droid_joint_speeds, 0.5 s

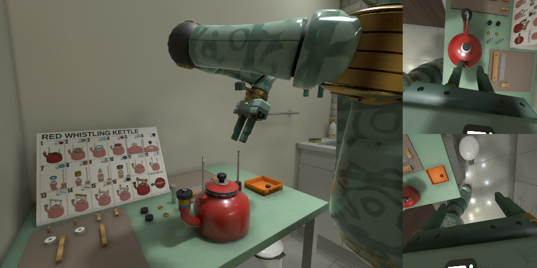R joints 163 52 -138 111 -87 108 -172, 381 -296 411, 3 1 -100, -1 -100 -1, 110. L joints 110 28 -99 121 -134 136 121, 366 166 258, 7 43 -90, 99 -15 0, 33. Torso joints 393. Base. Camera -42 570 345, 83 -54 -13, -54 -84 0

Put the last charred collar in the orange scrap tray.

[0.00, 0.00, 0.00, 0.00, 0.00, 0.00, 0.00, 0.00, -0.03, 0.05, -0.01, 0.02, -0.01, -0.01, 0.05, 0.70, 0.000, 0.000, 0.000, 0.000]
